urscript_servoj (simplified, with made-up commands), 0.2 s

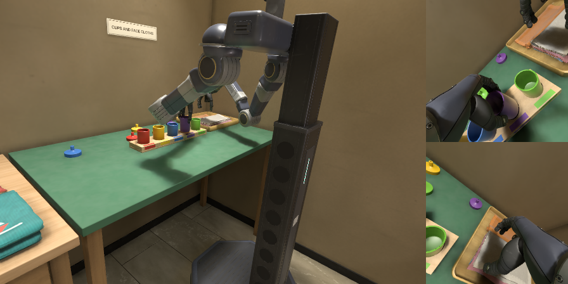R joints 22 37 -9 92 13 -92 -8, 568 -300 137, 0 0 -100, 100 0 0, 76, tips 15 1 124, 24 92 126, 6 92 125, -10 41 66, -22 39 60. L joints -2 56 -66 80 20 -84 57, 526 -89 98, 0 0 -100, -98 17 0, 48, tips 15 -14 124, 24 -76 125, 6 -78 126, -10 -42 56, -22 -41 51. Torso joints 575. Base. Camera -380 798 417, 59 -74 -33, -77 -64 7
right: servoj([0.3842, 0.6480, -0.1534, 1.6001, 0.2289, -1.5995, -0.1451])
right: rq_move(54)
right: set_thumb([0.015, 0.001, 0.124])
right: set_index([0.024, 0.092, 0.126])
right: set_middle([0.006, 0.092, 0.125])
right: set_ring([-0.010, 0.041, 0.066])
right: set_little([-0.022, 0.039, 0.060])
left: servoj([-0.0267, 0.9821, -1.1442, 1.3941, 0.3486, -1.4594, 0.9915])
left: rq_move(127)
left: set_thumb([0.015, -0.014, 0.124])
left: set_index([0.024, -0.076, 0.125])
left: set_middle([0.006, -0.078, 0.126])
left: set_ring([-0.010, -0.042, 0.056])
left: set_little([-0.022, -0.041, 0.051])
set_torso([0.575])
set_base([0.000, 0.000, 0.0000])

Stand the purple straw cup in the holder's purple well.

right: rq_move(53)
right: set_little([-0.021, 0.039, 0.060])
left: servoj([-0.0242, 0.9716, -1.1494, 1.3918, 0.3406, -1.4497, 0.9934])
left: rq_move(165)
left: set_thumb([0.016, -0.028, 0.123])
left: set_index([0.024, -0.069, 0.124])
left: set_middle([0.006, -0.069, 0.124])
left: set_ring([-0.011, -0.042, 0.057])
left: set_little([-0.021, -0.041, 0.052])
set_base([0.000, 0.000, 0.0002])
